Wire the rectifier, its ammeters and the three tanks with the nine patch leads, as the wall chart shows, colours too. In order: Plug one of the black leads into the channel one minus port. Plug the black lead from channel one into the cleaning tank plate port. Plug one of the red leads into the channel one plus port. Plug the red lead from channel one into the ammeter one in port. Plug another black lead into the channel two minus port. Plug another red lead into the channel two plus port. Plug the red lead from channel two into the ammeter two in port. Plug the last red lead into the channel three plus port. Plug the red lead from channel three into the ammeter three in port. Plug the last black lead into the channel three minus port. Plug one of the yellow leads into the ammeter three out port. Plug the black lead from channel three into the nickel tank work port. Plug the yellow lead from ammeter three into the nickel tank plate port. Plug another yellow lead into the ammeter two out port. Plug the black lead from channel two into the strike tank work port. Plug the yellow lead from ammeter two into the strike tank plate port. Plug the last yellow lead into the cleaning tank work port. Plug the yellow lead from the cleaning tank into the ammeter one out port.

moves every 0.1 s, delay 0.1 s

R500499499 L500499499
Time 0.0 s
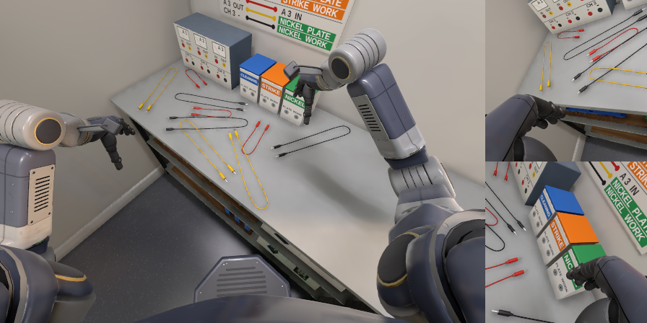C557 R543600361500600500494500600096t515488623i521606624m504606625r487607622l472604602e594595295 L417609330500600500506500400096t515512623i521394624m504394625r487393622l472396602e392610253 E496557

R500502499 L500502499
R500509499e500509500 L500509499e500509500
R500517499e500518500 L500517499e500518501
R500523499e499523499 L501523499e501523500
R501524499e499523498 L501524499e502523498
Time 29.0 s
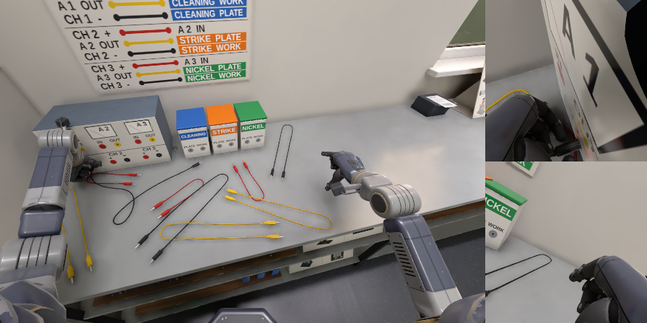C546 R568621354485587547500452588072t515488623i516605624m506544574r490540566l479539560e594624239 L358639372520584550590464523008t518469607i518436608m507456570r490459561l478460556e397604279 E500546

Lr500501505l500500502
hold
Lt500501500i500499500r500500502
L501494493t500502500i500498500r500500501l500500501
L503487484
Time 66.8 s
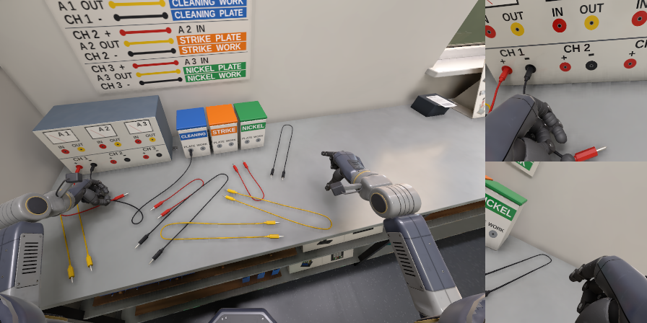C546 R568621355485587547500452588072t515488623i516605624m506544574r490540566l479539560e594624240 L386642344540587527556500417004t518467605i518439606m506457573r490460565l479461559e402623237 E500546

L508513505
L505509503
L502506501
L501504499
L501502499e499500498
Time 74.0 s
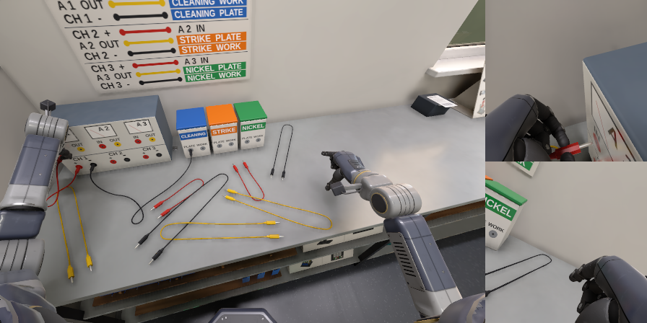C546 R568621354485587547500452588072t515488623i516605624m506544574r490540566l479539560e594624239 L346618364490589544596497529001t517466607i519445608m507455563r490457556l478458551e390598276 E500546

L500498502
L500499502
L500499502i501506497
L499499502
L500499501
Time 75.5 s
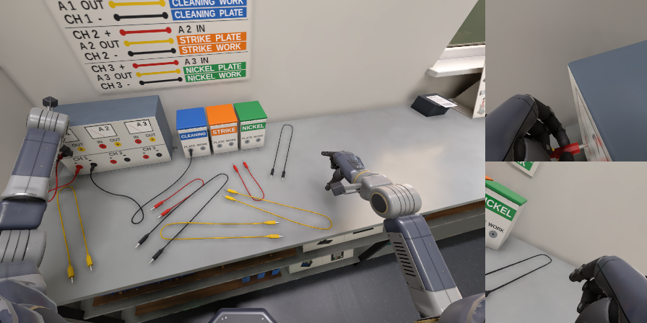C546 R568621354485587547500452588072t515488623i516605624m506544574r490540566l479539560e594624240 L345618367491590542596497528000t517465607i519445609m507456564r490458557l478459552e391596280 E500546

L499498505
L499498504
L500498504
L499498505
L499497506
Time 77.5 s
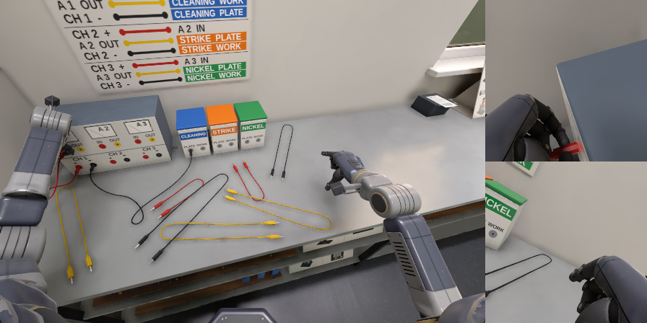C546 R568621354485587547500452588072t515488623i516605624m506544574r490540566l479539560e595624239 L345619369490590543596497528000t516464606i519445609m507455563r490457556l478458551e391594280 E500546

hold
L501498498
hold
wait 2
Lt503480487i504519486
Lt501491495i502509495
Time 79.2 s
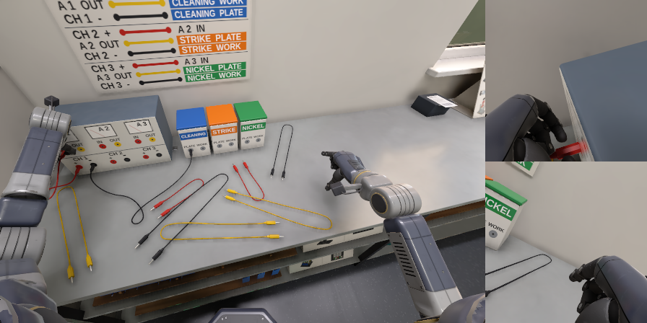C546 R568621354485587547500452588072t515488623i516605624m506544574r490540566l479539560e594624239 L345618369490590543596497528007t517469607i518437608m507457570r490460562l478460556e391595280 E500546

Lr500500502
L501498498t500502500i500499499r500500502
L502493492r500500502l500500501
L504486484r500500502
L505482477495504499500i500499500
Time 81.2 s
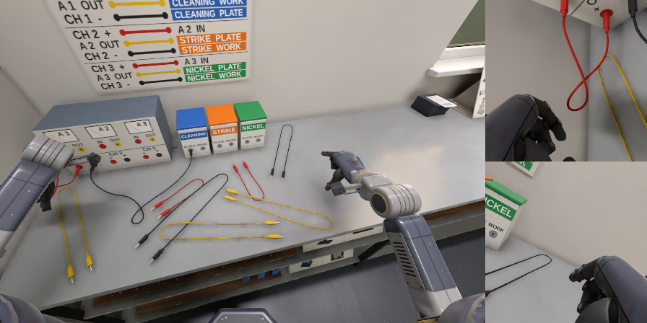C546 R568621354485587547500452588072t515488623i516605624m506544574r490540566l479539560e594624240 L358622320471585456584500445010t518471606i518435608m507457574r490460566l479461560e379594254 E500546

L503507491
hold
L501500499500500500500
hold
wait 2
B500498499
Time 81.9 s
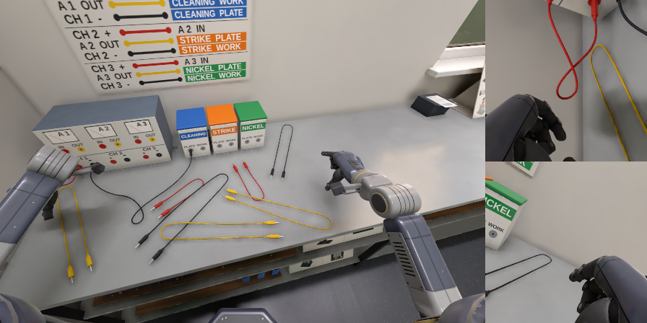C546 R568621354485587547500452588072t515488623i516605624m506544574r490540566l479539560e594624240 L359624317470584454583500444010t518471606i518435608m507457574r490460566l479461560e380597250 E500546

B499491500
B497479500
L503497499 B494467501
B492456501
B491448501
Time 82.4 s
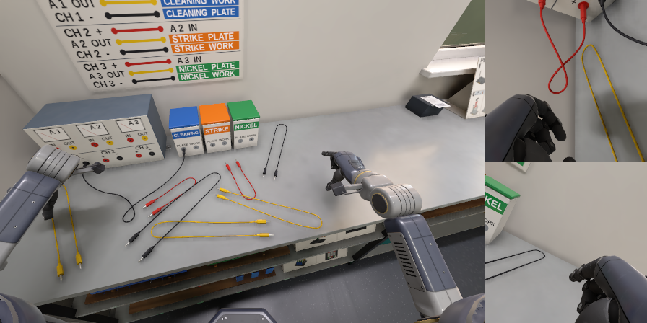C546 R569621354486587547500452588072t515488623i516605624m506544574r490540566l479539560e593624239 L359625317470584454583499444010t518471606i518435608m507457574r490460566l479461560e379597251 E500546

B491442501
B491440501
B490439501
B490441501
B491446501
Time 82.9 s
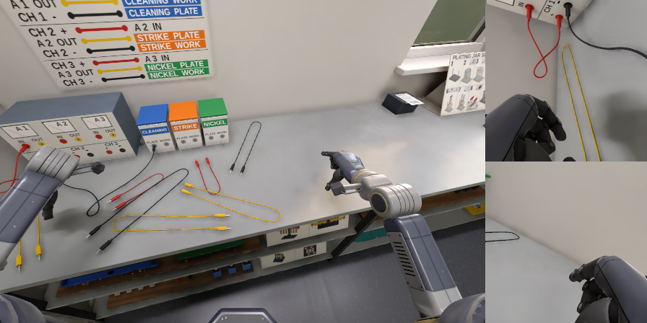C546 R568621354485587547500452588072t515488623i516605624m506544574r490540566l479539560e591624240 L358624317470584454583499444010t518471606i518435608m507457574r490460566l479461560e376597251 E500546

B492453501
B494462501
B496473501
B498486500
hold
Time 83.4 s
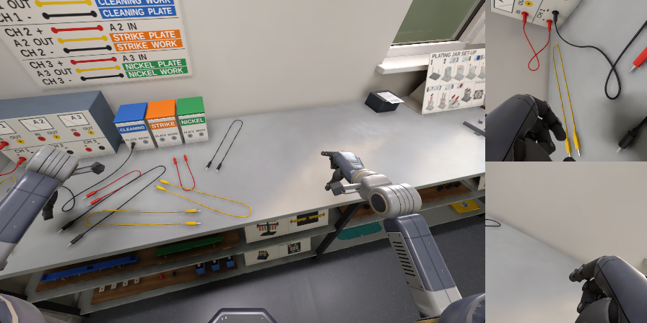C546 R567621355485587547501452588072t515488623i516605624m506544574r490540566l479539560e592624240 L358624317470584454583500444010t518471606i518435608m507457574r490460566l479461560e378597251 E500546

hold
hold
hold
hold
hold
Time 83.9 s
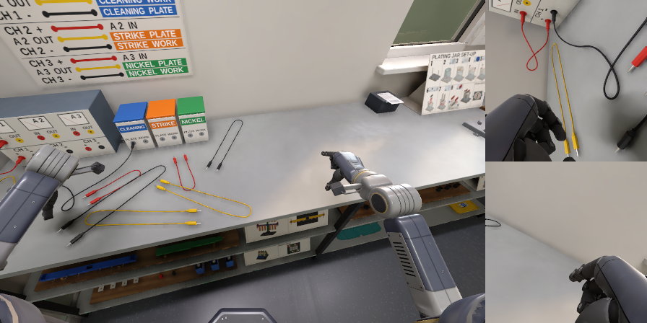C546 R568621354485587547500452588072t515488623i516605624m506544574r490540566l479539560e595624240 L359624317470584454583499444010t518471606i518435608m507457574r490460566l479461560e380597250 E500546

hold
hold
L501504493
L502509486
L502515483
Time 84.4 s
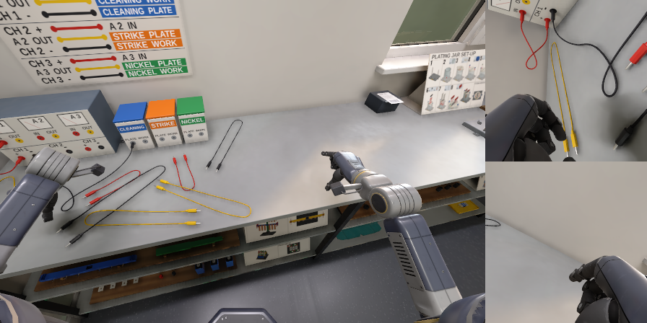C546 R568621354485587547500452588072t515488623i516605624m506544574r490540566l479539560e594624240 L359627314470584454583499444010t518471606i518435608m507457574r490460566l479461560e381599247 E500546

L501519485
L498519499
L496517512500499500500
L496514515
L497510510
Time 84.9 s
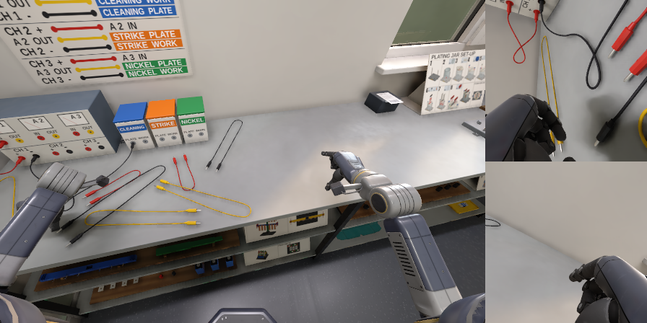C546 R568621355485587547500452588072t515488623i516605624m506544574r490540566l479539560e594624240 L358636314470584454584499445010t518471606i518435608m507457574r490460566l479461560e383603246 E500546

L499504504
hold
hold
hold
L502504501496500504500
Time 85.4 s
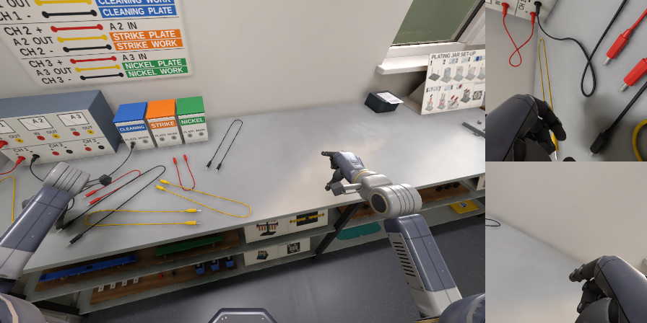C546 R568621354485587547500452588072t515488623i516605624m506544574r490540566l479539560e594624240 L357638316470584454584500445010t518471606i518435608m507457574r490460566l479461560e383603248 E500546

L503509503491500507500e499495517
L504512505488500508500
L504514504487500508500
L503514503490501507500
L503512502493501505500
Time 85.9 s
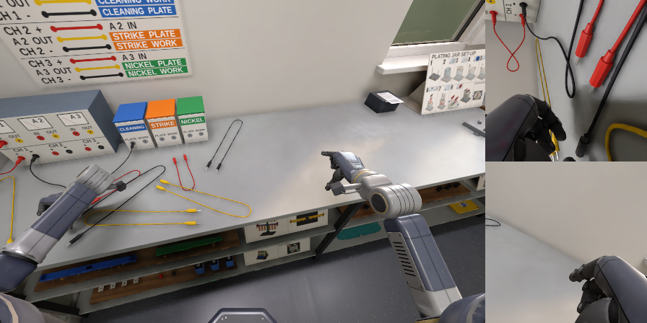C546 R568621354485587547500452588072t515488623i516605624m506544574r490540566l479539560e594624240 L358643318460569440583500445010t518471606i518435608m507457574r490460566l479461560e384602257 E500546

L502509501496500503500
L501507500
L501505499
L500502499
L500501499
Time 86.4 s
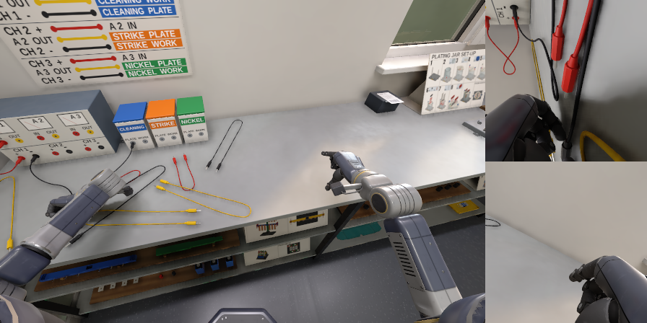C546 R568621354485587547500452588072t515488623i516605624m506544574r490540566l479539560e594624240 L359647319457564436583500445010t517471606i518435607m507457574r490460566l479461560e386603261 E500546

hold
hold
Lt501495500i501505500
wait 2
Li500505500
hold
Lt500499500i500505500
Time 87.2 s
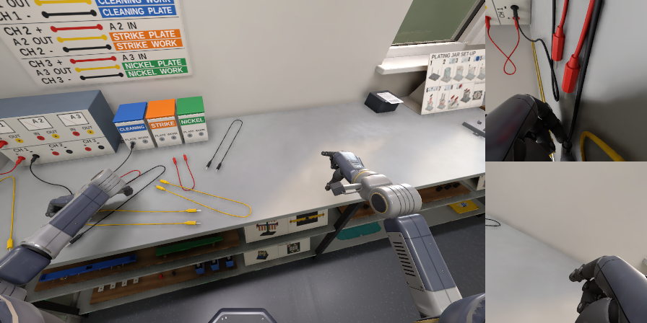C546 R568621354485587547500452588072t515488623i516605624m506544574r490540566l479539560e594624240 L359647319457565437583501445003t517466606i518439607m507457574r490460566l479461560e386603261 E500546

Lt500498500i500505500
Lt500499500i500502500
Li500501499m500500499
Lt501497498i501503498m500500497r500500497l500500498
Lt501495497i501505497l501500497
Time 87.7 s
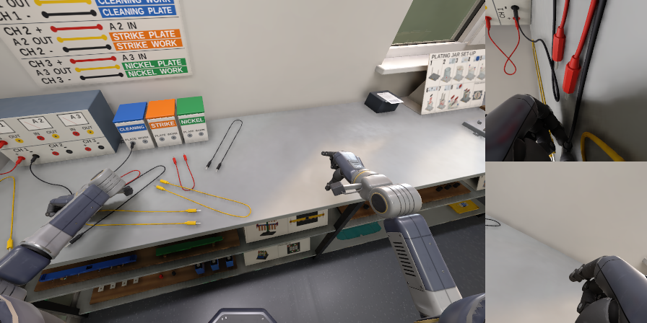C546 R568621354485587547500452588072t515488623i516605624m506544574r490540566l479539560e594624240 L359647319457565437583501445001t517466606i518442608m507457574r490460566l479461560e386603261 E500546

Lm500500497r500500497
Lt501495498i501506498m500500497r500500497l501499497
Lm500500497r500500497
Lm500500497l500500498
Li501507497m500500497r500500497l500500498
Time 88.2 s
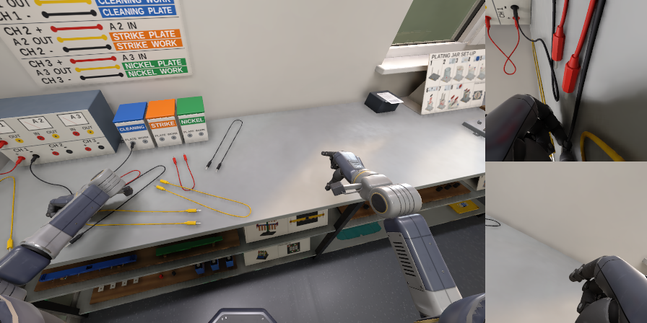C546 R568621354485587547500452588072t515488623i516605624m506544574r490540566l479539560e594624240 L359647319457565437583501445000t517465606i519443607m507457569r490460561l479460555e386603260 E500546

hold
L500499500m500500497r500499497l500499498
L500494501
L499488504i501505498m500500497r500499498l500499498
L499483508t500497499i500503499m500499498r500499499
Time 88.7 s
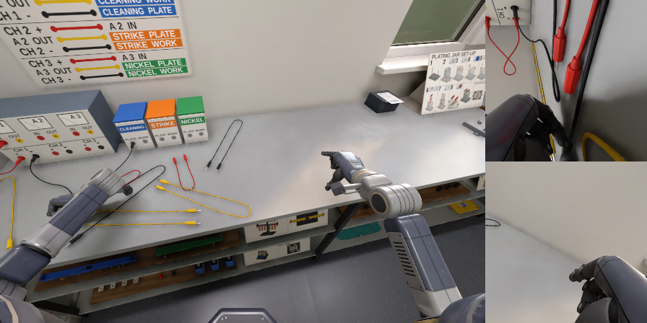C546 R568621354485587547500452588072t515488623i516605624m506544574r490540566l479539560e594624240 L359646319458565436583500445000t518465606i518443608m507457565r490459558l479460553e386603261 E500546

L498481511499502500500t500498499m500499500l500499500
L497480514499506500500m500499502r499499501l500500501
L497480516499511499500l500500502e493485503
L498481516499516498500m500500502r500500502e491485496
L497482515499521497500e490488489
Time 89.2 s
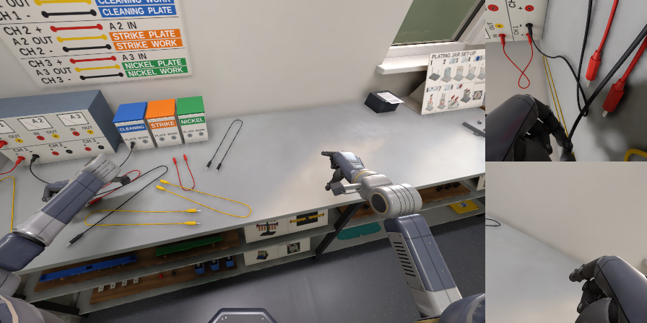C546 R568621354485587547500452588072t515488623i516605624m506544574r490540566l479539560e594624239 L357637326452564440578499437001t518466606i518443608m507456565r490458558l478459552e384597264 E500546

L497483515498524497500t500497499e489488485
L497483516497527497500i501504498e489487483
L497482518497529498500t501496498m500500499r500499499l501500499e489485481
L497482519497529498500t501495498i501505497m500500498r499499498
L497482518497528498500l500500498
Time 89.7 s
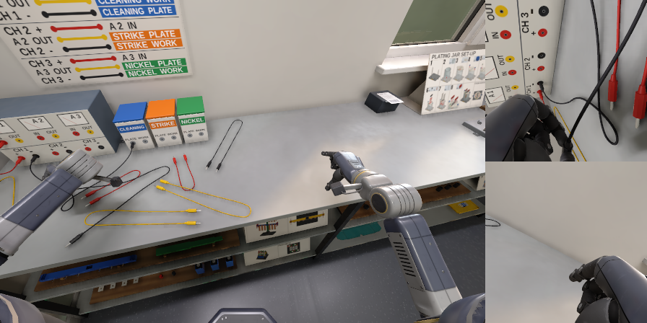C546 R568621354485587547500452588072t515488623i516605624m506544574r490540566l479539560e594624240 L354626338430564468535491407001t518466606i519443608m507456566r490458559l479459553e377588254 E500546

L496483518497526498500t500494497i501506497m500499498r500499498
L496485517497522499500
L497486515498516500500t500493497l500499499
L498488512499511500500m500500499r500500499
L499491508500506499500
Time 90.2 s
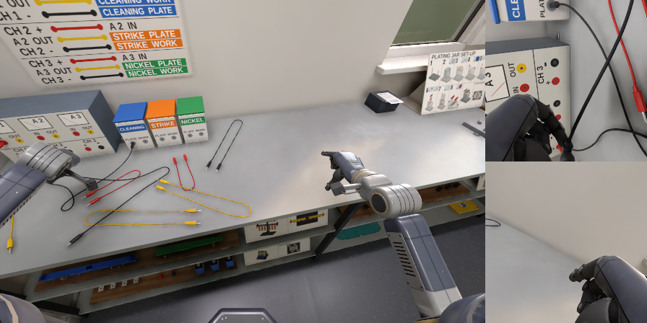C546 R568621354485587547500452588072t515488623i516605624m506544574r490540566l479539560e594624240 L352619348424564492497485401001t517465606i519443608m507455563r490457557l478459551e374582251 E500546

L499496503t501495498i501505497
Lt501497499i501503498m500500501r500500501l501501501
Lm500501502r500501502l501501502
Lt500497499m500501503
Lr500501502l500501502
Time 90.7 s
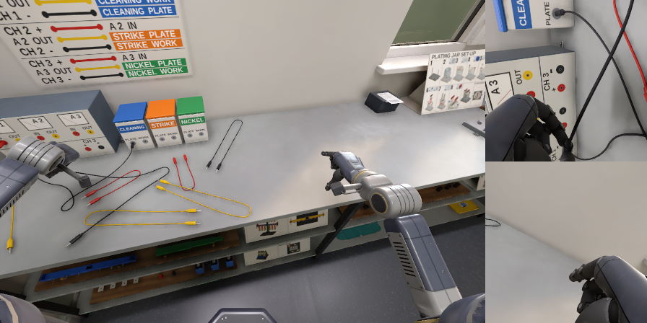C546 R568621354485587547500452588072t515488623i516605624m506544574r490540566l479539560e594624240 L352617351424565496491485402001t518465606i519443608m507455564r490457557l478459552e374581251 E500546

hold
hold
L501499498
hold
hold
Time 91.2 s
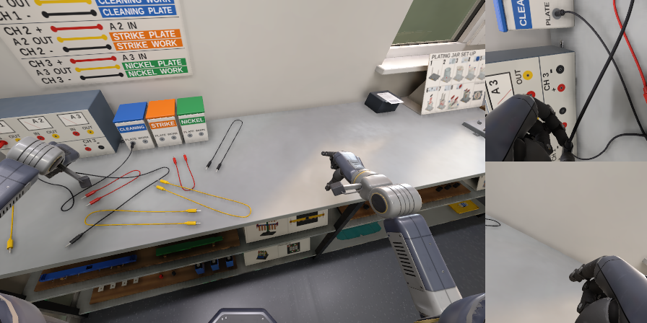C546 R568621354485587547500452588072t515488623i516605624m506544574r490540566l479539560e594624240 L352617351424565496492485402001t517465606i519443608m507456566r490458559l478460553e374581251 E500546

L500500499
B500501500
B504508500
B510520500
B517533500
B521543500
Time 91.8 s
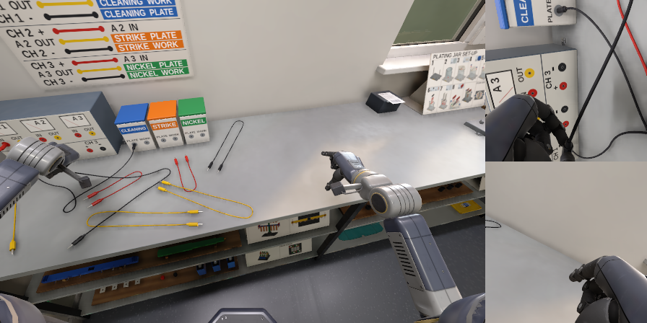C546 R567621355485587548501452588072t515488623i516605624m506544574r490540566l479539560e592624241 L351616351424565497492485401001t517465606i519443608m507456566r490458559l478460553e372581252 E500546

B524548500
B524548499
B522544499
B517535500
B511522500
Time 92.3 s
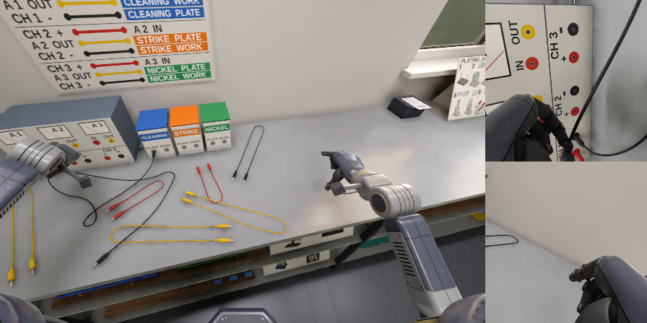C546 R568621354486587547500452588072t515488623i516605624m506544574r490540566l479539560e595624239 L352617350424565496492485402001t517465606i519443608m507456566r490458559l478460553e375581250 E500546

B505509500
hold
hold
hold
hold
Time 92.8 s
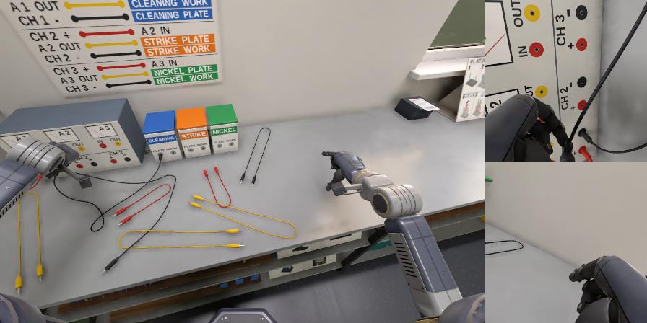C546 R568621354485587548501452588072t515488623i516605624m506544574r490540566l479539560e594624239 L352616350424565497492485402001t517465606i519443608m507456566r490458559l478460553e373581251 E500546

hold
hold
hold
hold
hold
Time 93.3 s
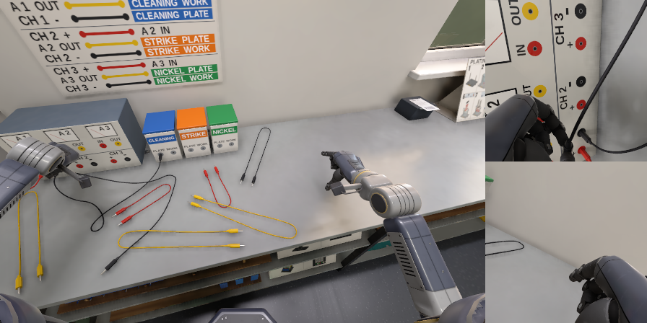C546 R568621354485587547500452588072t515488623i516605624m506544574r490540566l479539560e594624240 L352617351424565496492485402001t517465606i519443608m507456566r490458559l478460553e374581251 E500546

L505507500500504500500
L510516500499509500500
L512519500498515501500
L512518501497521501500
L510516502496524501500t501497499m500500501
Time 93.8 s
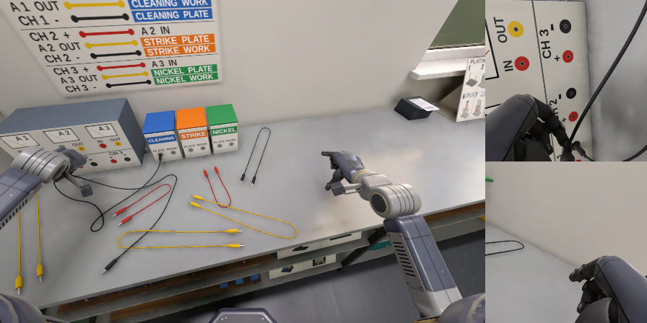C546 R568621354485587547500452588072t515488623i516605624m506544574r490540566l479539560e594624240 L355623351424564505479483404001t517465606i519443608m507456566r490458559l478460553e374584248 E500546

L508513503496526501500t501496498i500504498e496486490
L505510504497525501500t501495498m500500499r500500499l501499499e495481493
L502507505498521501500i501505498m500499498r499499498
L502505505498518501500t501494497i501506497l500499498
L502504505498517502500t501493497m500499498r500499498
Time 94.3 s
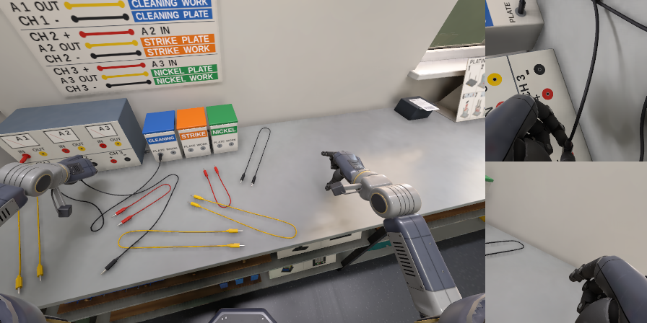C546 R568621354485587547500452588072t515488623i516605624m506544574r490540566l479539560e594624240 L359630355431564534440476424001t518465606i519443608m507456565r490458558l479459553e372577243 E500546

L501503504499516502500
L500502505499515501500t501495498i501504498
L500502505499516502500t500497499i500503499
L500502506499517502500m500501502r500501501l501500501
L500502506498517502500r500501502l501501502e503509511
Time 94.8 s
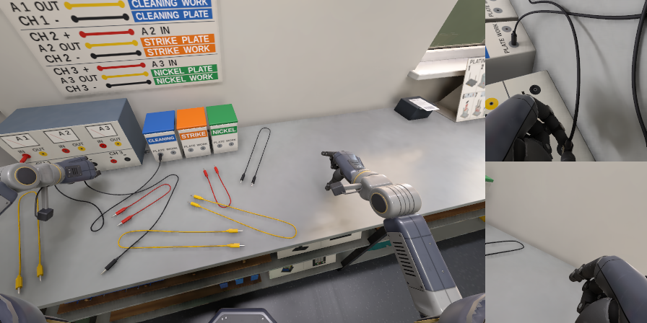C546 R568621354485587547500452588072t515488623i516605624m506544574r490540566l479539560e594624240 L360632359442563552420472446001t518465606i519443608m507455563r490457557l478459551e373580244 E500546

L500501507499518503500m500501503e503507514
L499500507499517503500
L499501506499515502500
L499501507500513502500
L499500509500510502500
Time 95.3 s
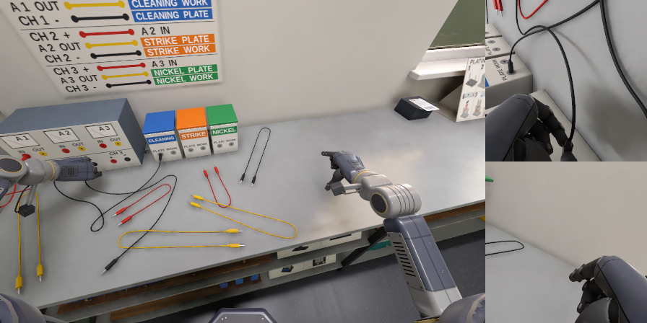C546 R568621354485587547500452588072t515488623i516605624m506544574r490540566l479539560e594624240 L360633363459563566409467475001t518465607i518443608m507456566r490458559l479460553e375584251 E500546

L499500510500505501500
L499499509
L499499505
hold
hold
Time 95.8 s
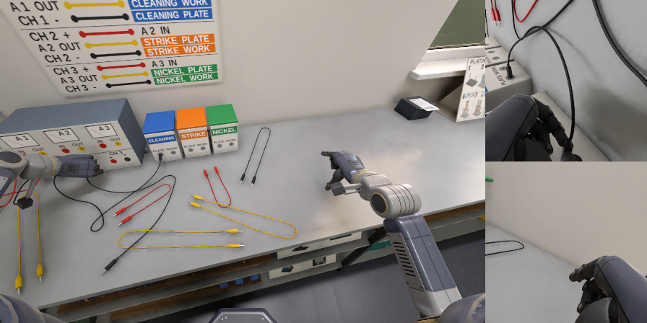C546 R568621354485587547500452588072t515488623i516605624m506544574r490540566l479539560e594624239 L359634368465562570407466483001t518465607i518443608m507456566r490458559l479460553e376585259 E500546

L501499499
hold
L500502500
L499505501
L499506501
L500506500
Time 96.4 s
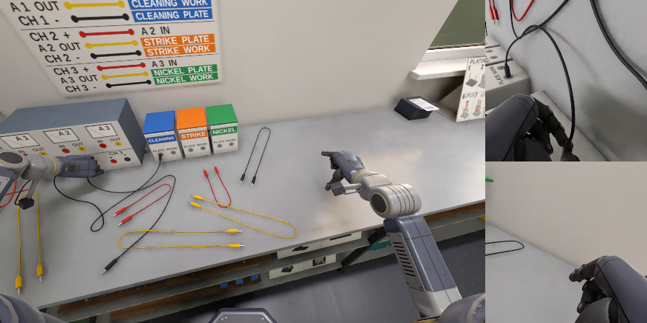C546 R568621354485587547500452588072t515488623i516605624m506544574r490540566l479539560e594624240 L359635369465562570407466483001t518465607i518443608m507456566r490458559l479460553e377586260 E500546

L500504500
L500502501
L500500502
L500499502
L500498502
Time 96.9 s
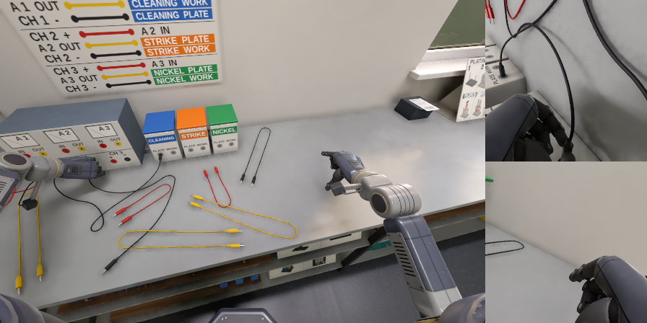C546 R568621354485587547500452588072t515488623i516605624m506544574r490540566l479539560e594624240 L358637370465562570407466483001t518465607i518443608m507456566r490458559l479460553e378587261 E500546

L500499502
L500499502
hold
L500498501
hold
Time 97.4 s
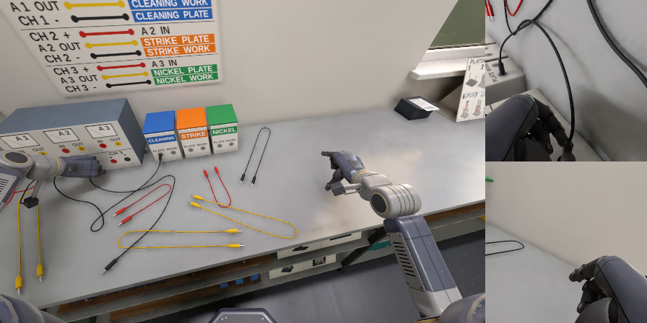C546 R568621354485587547500452588072t515488623i516605624m506544574r490540566l479539560e594624240 L358637371465562570407466483001t518465607i518443608m507456566r490458559l479460553e378586263 E500546

hold
Li501504497
L501499499499500501500t500494497i501506496
L500499500t501488494i503511493
L500499501t501487493i503512493m500500498r500500499l500499499
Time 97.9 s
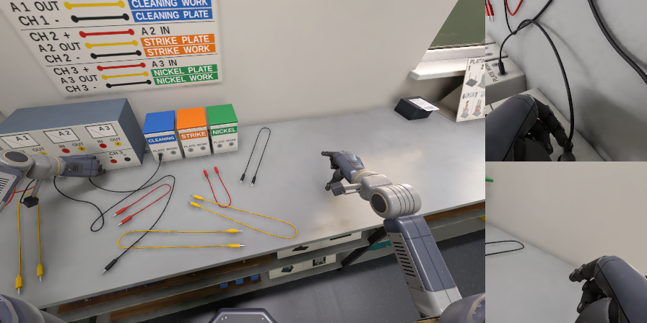C546 R568621354485587547500452588072t515488623i516605624m506544574r490540566l479539560e594624240 L358637371464562570408465483001t518465606i518443608m507456566r490458559l479460553e378586263 E500546

L500499502t501489495i501511494r499499498
L501500502t501487493i498512492m500499497l500499498
L500499503t502484491i502515490
L501499503t502482490i499516489
L500499504t503480488i504519487r500500499e501497506
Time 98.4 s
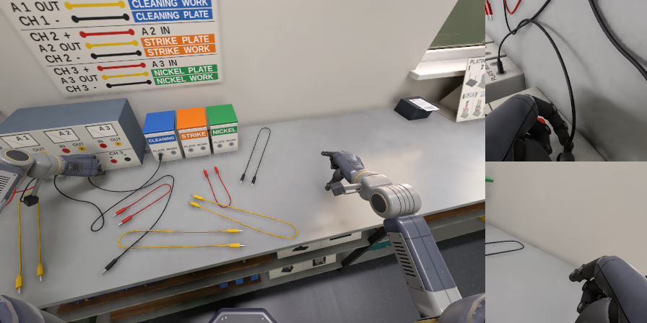C546 R568621355485587547500452588072t515488623i516605624m506544574r490540566l479539560e594624240 L358637372464562569408465483001t517465606i519443608m507455564r490457557l478458551e379586265 E500546

L500499503t503478485i505520485e500495505
L500498503t503477485i505521484
L500498503
L499498504m500500499
hold
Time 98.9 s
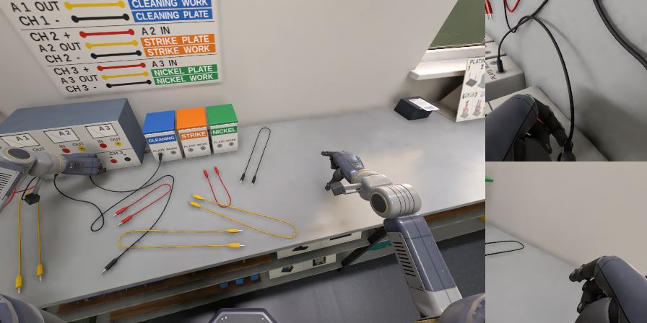C546 R568621355485587547500452588072t515488623i516605624m506544574r490540566l479539560e594624240 L358637374464562569408465484001t518465607i518443608m507455563r490457556l478458551e379584266 E500546

L499498505
L499499506
L499499506
L499500506
L499500507
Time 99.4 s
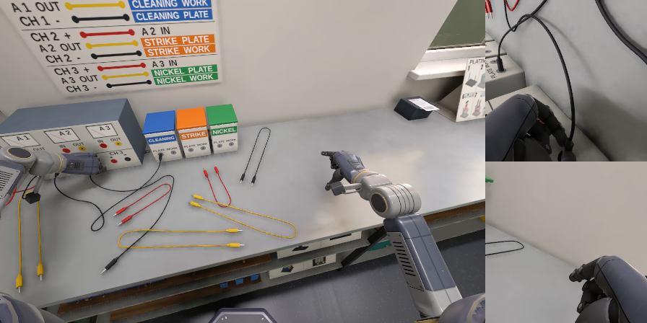C546 R568621355485587547500452588072t515488623i516605624m506544574r490540566l479539560e594624240 L357637374464563569408465484001t519465606i519443608m507455562r490457556l478458551e379584268 E500546

L499500507
L499499505
L499499506
hold
hold
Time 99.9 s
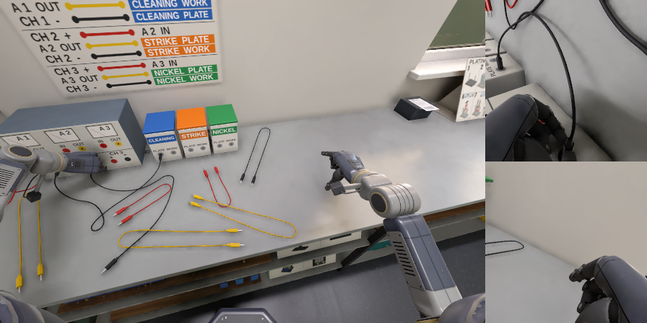C546 R568621355485587547500452588072t515488623i516605624m506544574r490540566l479539560e594624241 L357637376464563569408465484001t520465606i519443607m507455562r490457556l478458551e379584269 E500546

L500499503501500500500
L500499499502500500500
L501499497
L502500496
L502500496t500478486i504520486r500499499
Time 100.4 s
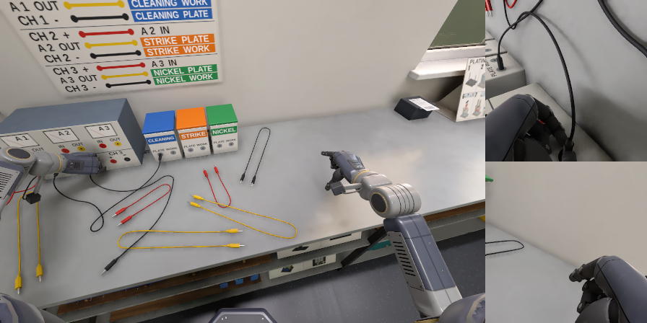C546 R568621354485587547500452588072t515488623i516605624m506544574r490540566l479539560e595624240 L357637374464561570408466483001t519465607i519444608m507455562r490457556l478458551e379585266 E500546

Lt500482488i504517488
Lt500480486i504518486
Lt501478485i504520484
L501499499t502477484i505521483
hold
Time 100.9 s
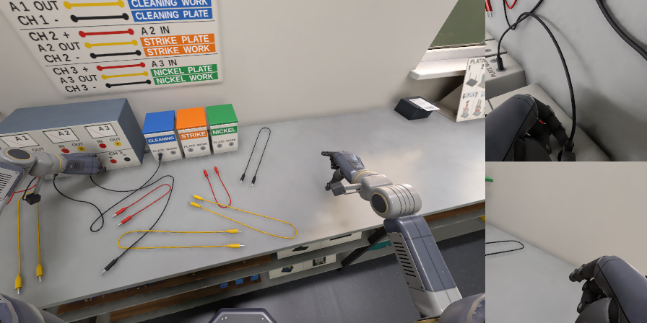C546 R568621354485587547500452588072t515488623i516605624m506544574r490540566l479539560e594624239 L357637374464561570408466483001t518465607i519444609m507455562r490457556l478458551e379585266 E500546

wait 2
Lt501480487i504519486
Lt500491495i501509495
Lt500501500i500499500
Lt500502500i500498500
Lt500504500i500497500
Lt501505501i500496499
Lt500504500i499495500m500501504r500502504l500501503
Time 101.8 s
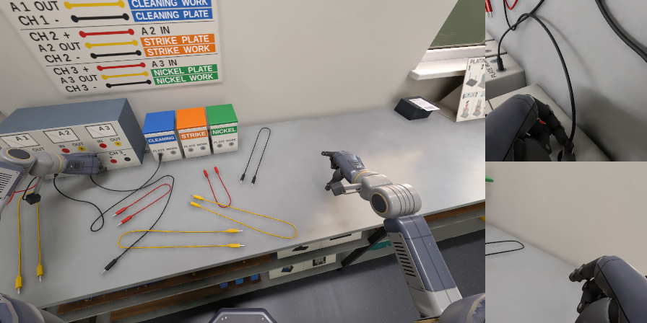C546 R568621354485587547500452588072t515488623i516605624m506544574r490540566l479539560e594624240 L357637374464562570408466483005t518468607i518441609m507455562r490457556l478458551e379585266 E500546

Lt500501499i500496499m500501506r500501503
Lm499500507r500502507l501502506
Lm499500506r500500504
Lm500500506r500500504l500500503
Lt499499500i499500500m500501504r500500502l500500502
